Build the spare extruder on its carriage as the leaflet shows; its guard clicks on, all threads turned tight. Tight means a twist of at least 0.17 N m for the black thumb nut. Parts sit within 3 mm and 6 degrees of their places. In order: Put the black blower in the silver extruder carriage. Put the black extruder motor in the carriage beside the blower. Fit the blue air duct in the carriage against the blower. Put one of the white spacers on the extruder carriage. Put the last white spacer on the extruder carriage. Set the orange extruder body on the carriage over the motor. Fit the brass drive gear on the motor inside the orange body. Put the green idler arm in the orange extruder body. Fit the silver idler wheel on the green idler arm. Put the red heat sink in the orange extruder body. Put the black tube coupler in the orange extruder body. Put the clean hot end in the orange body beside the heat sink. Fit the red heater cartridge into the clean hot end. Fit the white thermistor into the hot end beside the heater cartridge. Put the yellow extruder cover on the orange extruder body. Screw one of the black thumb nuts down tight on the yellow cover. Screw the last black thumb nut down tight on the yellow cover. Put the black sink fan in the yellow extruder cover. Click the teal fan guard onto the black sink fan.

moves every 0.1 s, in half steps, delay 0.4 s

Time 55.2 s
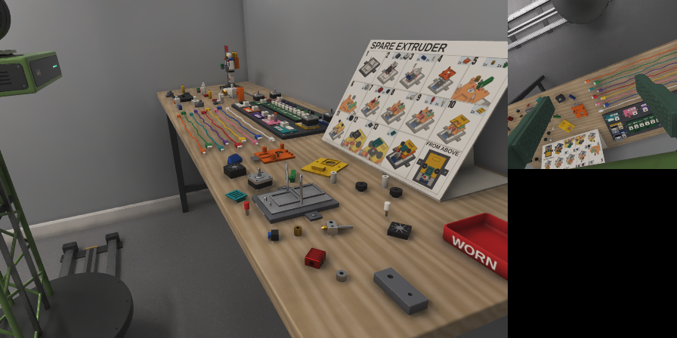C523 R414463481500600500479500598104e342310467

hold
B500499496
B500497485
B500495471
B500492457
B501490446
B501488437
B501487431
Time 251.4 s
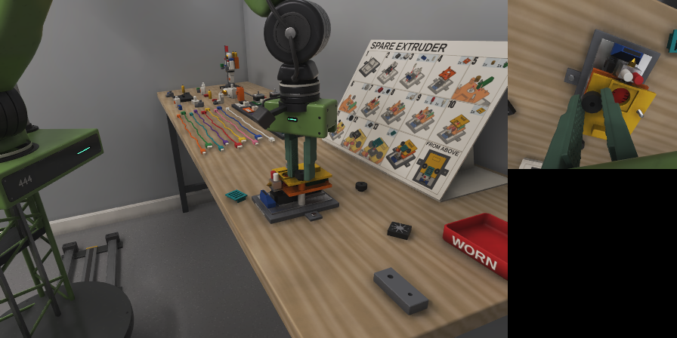C523 R516568385500600500424500566022e450412407

R500498500500580500500
R500498500502580499500
R500498500502580499500
R500498500501580502500
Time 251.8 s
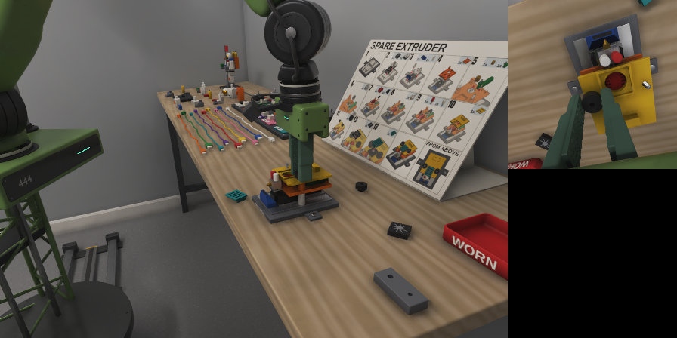C523 R516568385500600500477500597022e450412407

R500498500501580502500
R500498500500580500500
R500498500500580500500
R499498498500582500500
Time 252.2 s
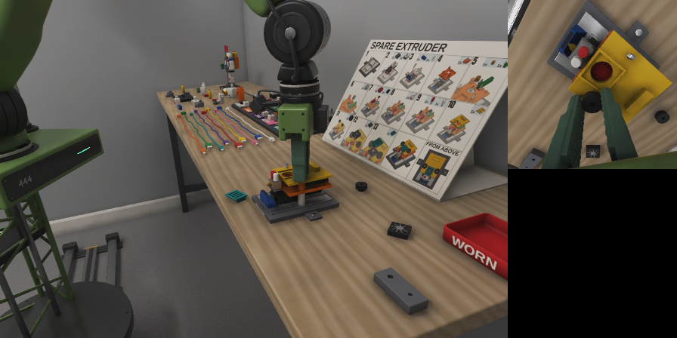C523 R516568385500600500537500593022e450412407

R499498498500582500500
R500498500500580500500
R500498500500582500500
R500498500500582500500
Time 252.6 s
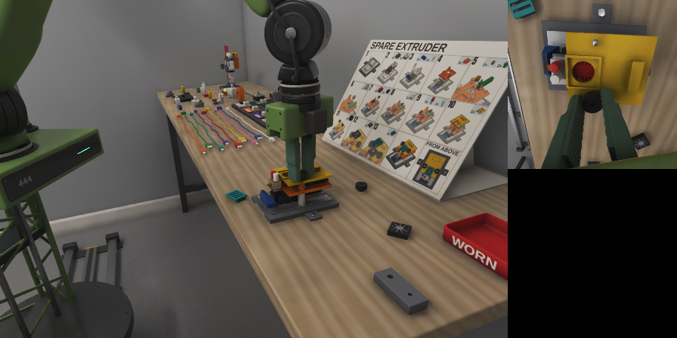C523 R516568385500600501584500554022e450412407

R500498500500576500500
R500498500500556500500
R500498500500538500500
R500498500500528500500
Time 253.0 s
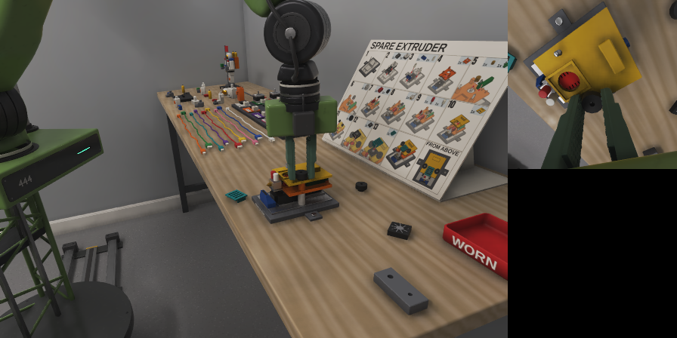C523 R515568385500600500600500495022e450412407

R500498500500528500500
R500498500500528500500
R500498500500528500500
R500498500500528500500
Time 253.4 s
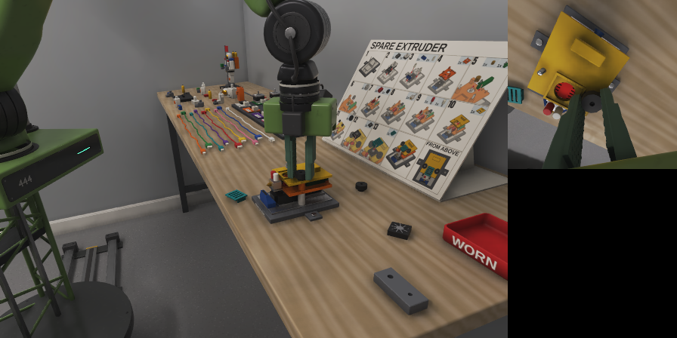C523 R515568385500600500591500458020e450412407

R500498500500530500500
R500498500500530500500
R500500500500494500500
hold
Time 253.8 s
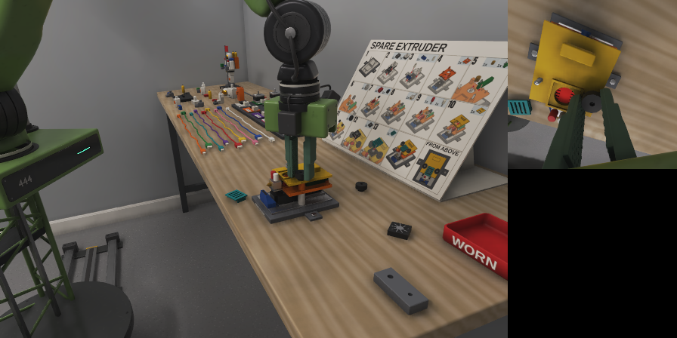C523 R515568385500600500581500441020e450412407

hold
hold
hold
R500500500500524500500
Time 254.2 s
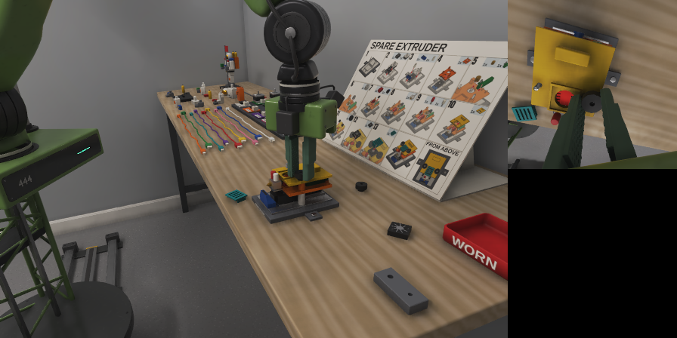C523 R515568385500600500577500436020e450412407

R500500500500550500500
R500500500500562500500
R500500500500560500500
R500500500500538500500
R500500500500514500510
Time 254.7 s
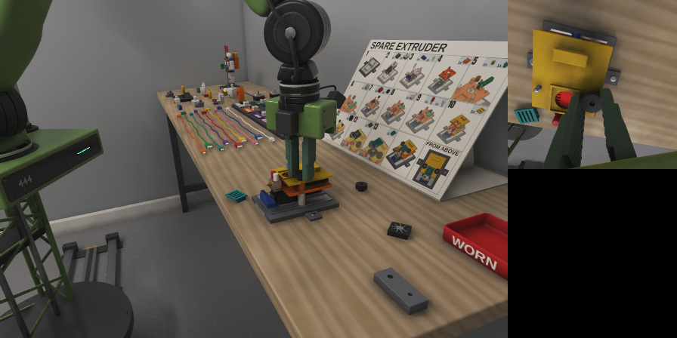C523 R515568385500600500569500428020e450412407

R500500500500504500507
hold
hold
R500498500
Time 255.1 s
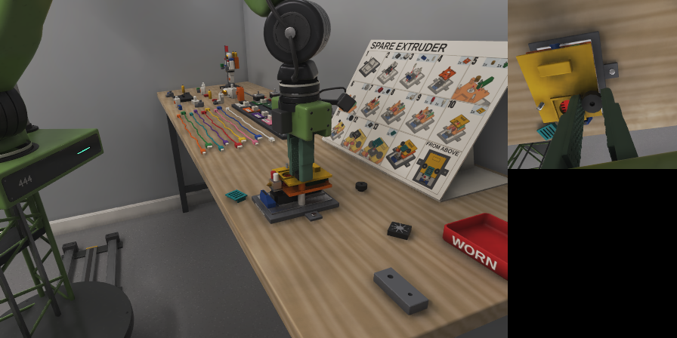C523 R515568385500600500542500409022e450412407

R500486500500498500500
R501472502500492500500
R508474504500470500500
R516484508500446500505
R520490510500434500500
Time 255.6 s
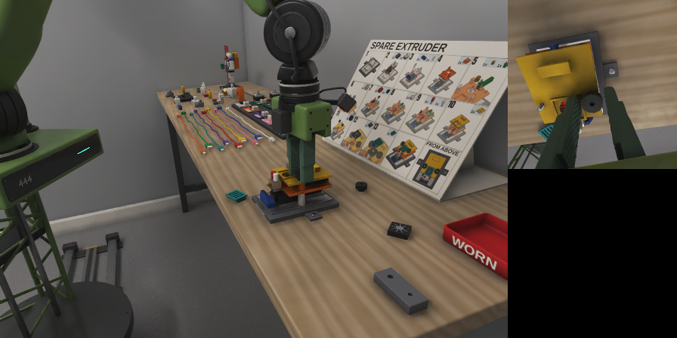C523 R515568385500600500541500409029e450412407

R519490511500430500500
R519494511500430500500
R521496511500430500500
R521496511500428500500
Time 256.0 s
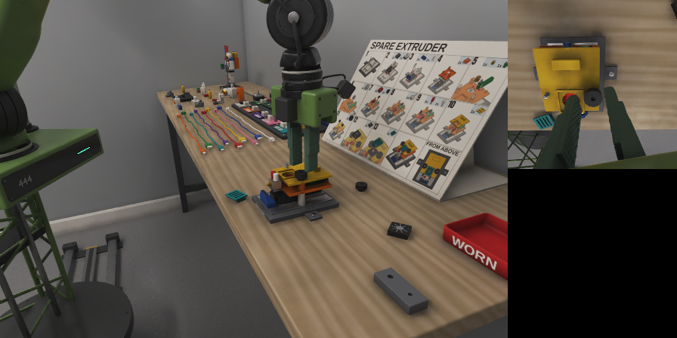C523 R517563386500600500561500421029e448409408

R521498511500428500500
R521498511500430500500
R523498510500430500500
R521500511500430500500
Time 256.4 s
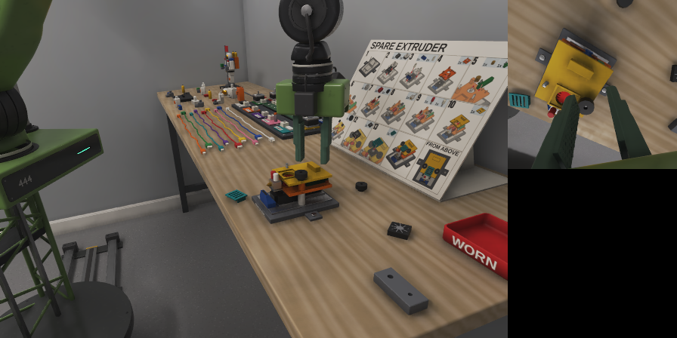C523 R522561389500600500593500463034e449410410

R521500511500428500500
R523500513500428500500
R523502513500430500500
R523504513500430500500
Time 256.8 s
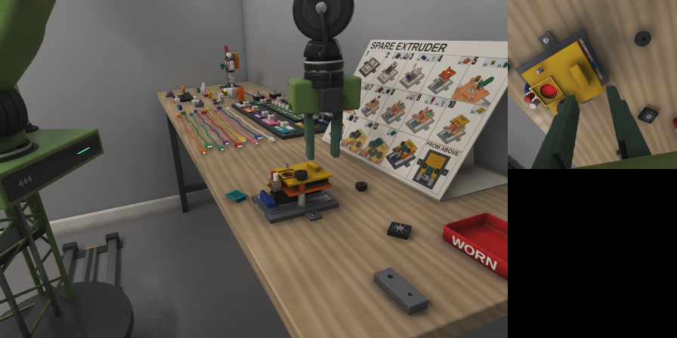C523 R526561391500600500599500517034e452412412

R521506511500428500500
R521506511500428500500
R521506511500430500500
R523508513502430499500
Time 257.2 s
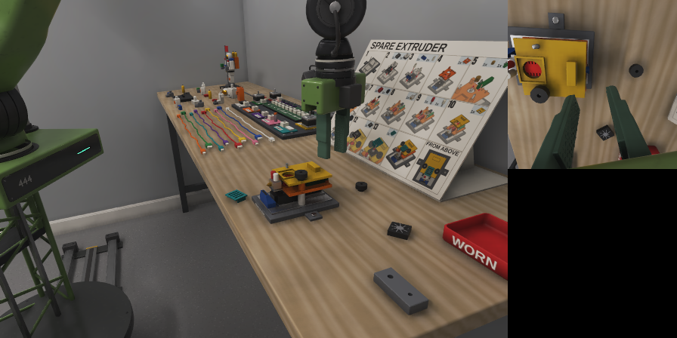C523 R531561394500600500575500566034e454414414

R523510513502428499500
R521512511500428500500
R521514511500430500500
R521516511500430500500
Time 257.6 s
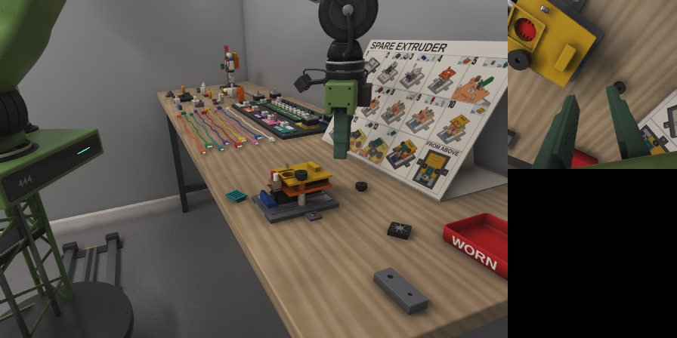C523 R536562396500600500530501596034e458416415

R521518511500430500500
R521524511500428500500
R519530511500430500500
R516536510499436498500
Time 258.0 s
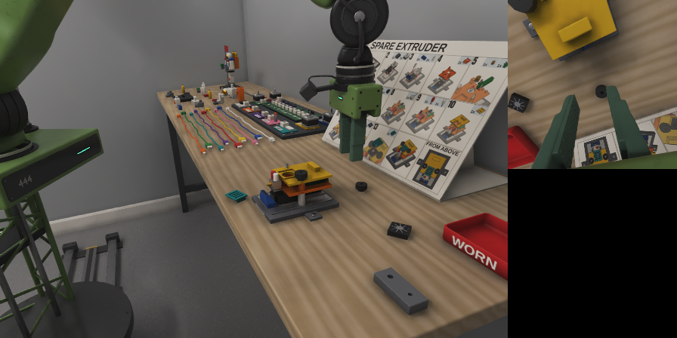C523 R541565399500600500475500597034e461420417

R513542507500446497500
R508540504500468500500
R504528502500488500500
R501514502
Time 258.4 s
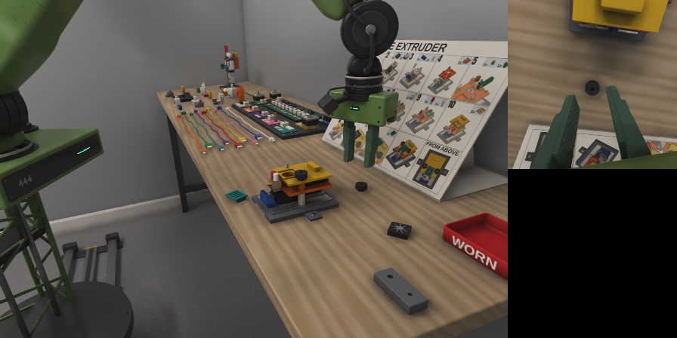C523 R546570401499600500429500570034e466425418

hold
hold
hold
R500510500
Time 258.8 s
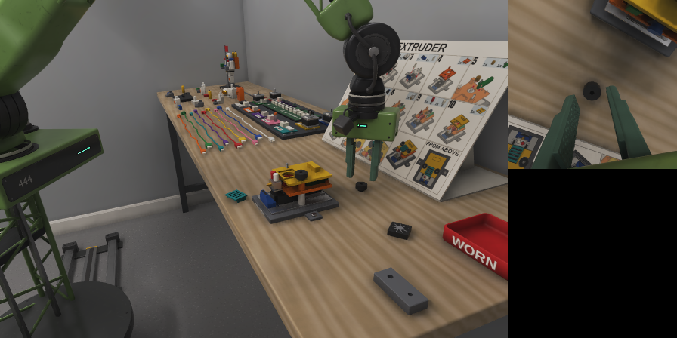C523 R548578403500600500412500548034e470430418

R500522500
R500524500
R500518500
R500510500
hold
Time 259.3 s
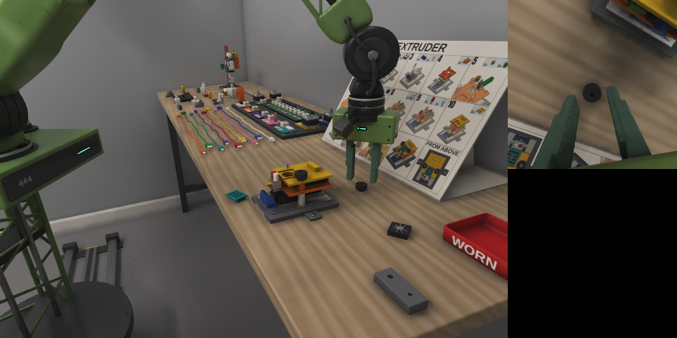C523 R548579403500600500413500548034e471431418

hold
R500500500500500500483
hold
hold
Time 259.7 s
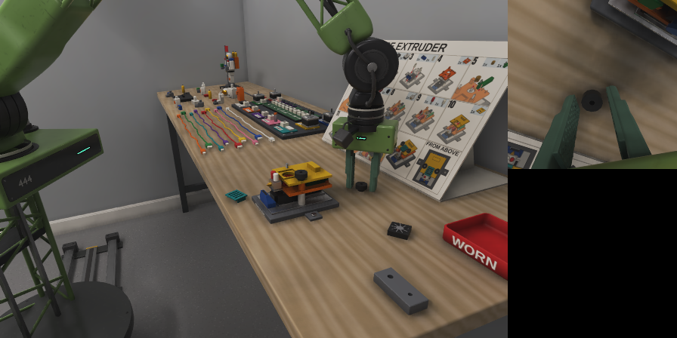C523 R548584403500600500413500548034e473433417

hold
hold
hold
hold
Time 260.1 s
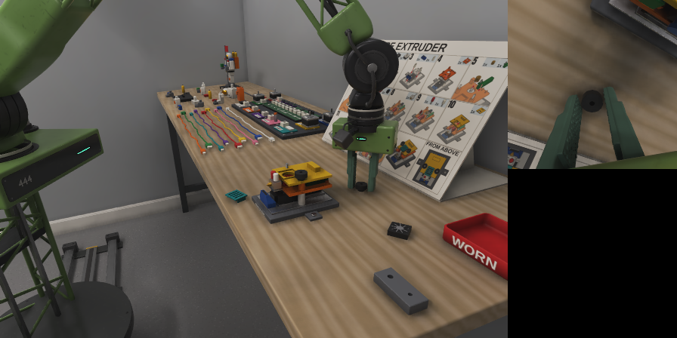C523 R548584403500600500413500548023e473433417

hold
R497478500
R494454499500494500500
R480432498500476500500
R468424497501458502500
R455430497501444502500
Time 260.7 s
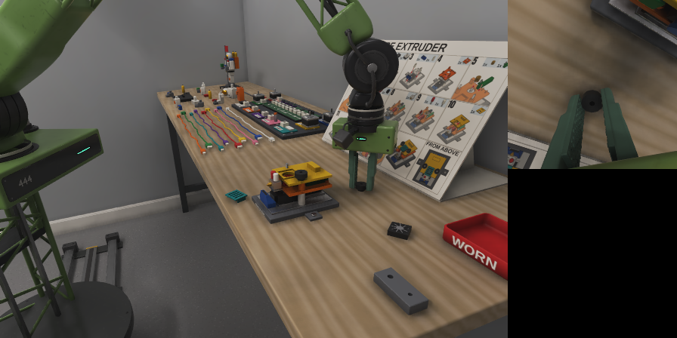C523 R548583403500600500413500548022e473433417

R446448496500434500500
R441466496500432500500
R441474496500432500500
R441484496498432501500
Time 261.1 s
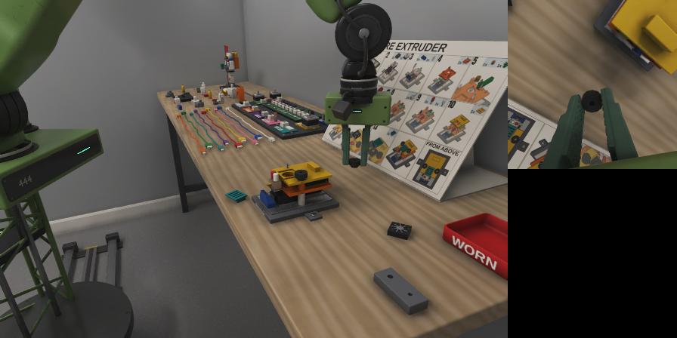C523 R542568402500600500404500527022e465424418

R441492496498432501500
R441498496501430502500
R444504496501432502500
R446508496500436500500
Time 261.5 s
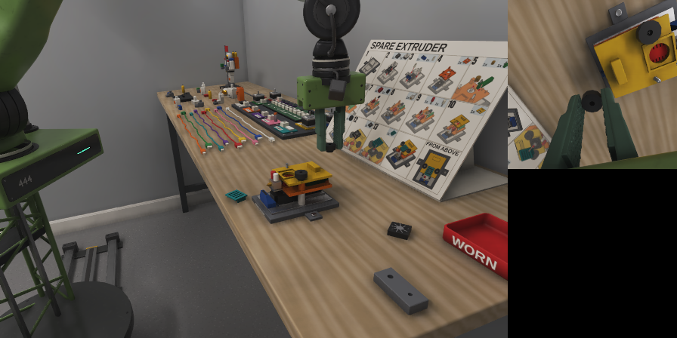C523 R530561401501600500403501475022e454413418

R454512496500442500500
R468516497500458500500
R482518499500474500500
R492510499500488500500
